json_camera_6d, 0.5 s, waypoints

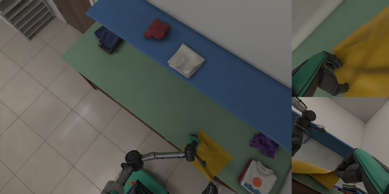R 411 554 1068, 47 -80 37, 7 -38 -92, 0, tips 13 42 124, 20 48 125, 4 48 125, -13 47 121, -28 49 109. L 313 326 1154, -6 35 93, -66 69 -30, 50, tips 15 -14 125, 21 -79 125, 4 -80 125, -13 -80 121, -28 -82 109. Base. Camera 1219, 0 -27 -96
{"right": {"position": [0.411, 0.554, 1.068], "rotation": [-0.877, -0.463, 0.126, 0.070, -0.383, -0.921], "gripper": 0.000, "thumb": [0.013, 0.042, 0.124], "index": [0.020, 0.048, 0.125], "middle": [0.004, 0.048, 0.125], "ring": [-0.013, 0.047, 0.121], "little": [-0.028, 0.049, 0.109]}, "left": {"position": [0.313, 0.326, 1.154], "rotation": [0.753, 0.631, -0.187, -0.656, 0.692, -0.301], "gripper": 0.050, "thumb": [0.015, -0.014, 0.125], "index": [0.021, -0.079, 0.125], "middle": [0.004, -0.080, 0.125], "ring": [-0.013, -0.080, 0.121], "little": [-0.028, -0.082, 0.109]}, "base": [0.000, 0.000, 0.000]}

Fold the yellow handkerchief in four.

{"right": {"position": [0.411, 0.553, 1.069], "rotation": [-0.877, -0.463, 0.126, 0.071, -0.384, -0.920], "gripper": 0.000, "thumb": [0.017, 0.060, 0.117], "index": [0.019, 0.037, 0.120], "middle": [0.005, 0.043, 0.123], "ring": [-0.013, 0.046, 0.121], "little": [-0.028, 0.050, 0.109]}, "left": {"position": [0.315, 0.318, 1.160], "rotation": [0.755, 0.629, -0.183, -0.652, 0.693, -0.308], "gripper": 0.056, "thumb": [0.015, -0.014, 0.125], "index": [0.021, -0.087, 0.126], "middle": [0.004, -0.083, 0.126], "ring": [-0.013, -0.080, 0.121], "little": [-0.028, -0.082, 0.109]}, "base": [0.000, 0.000, 0.000]}
